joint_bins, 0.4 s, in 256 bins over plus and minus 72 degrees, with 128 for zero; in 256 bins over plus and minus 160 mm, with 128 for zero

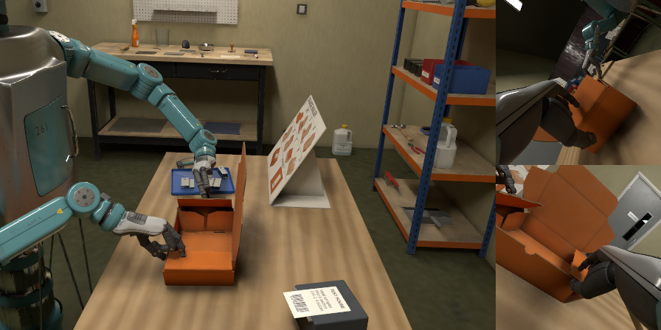R joints 0 23 -37 125 -22 -63 52, 410 -125 70, 32 9 -94, 95 -3 32, 8, tips 18 44 122, 14 90 126, 6 43 75. L joints 66 47 -100 77 0 43 42, 479 135 87, 26 -57 -78, 5 81 -58, 40, tips 16 -9 124, 15 -84 125, 6 -44 75. Torso joints 358. Base. Camera 596 -995 657, 0 93 -38, 100 2 4

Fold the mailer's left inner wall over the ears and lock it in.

128 128 128 128 128 128 128 0 128 128 128 128 128 128 128 128 128 120 120 133 118 132 135 121 106 128 128 128 128 128 129 128 128 128 128 128 128 128
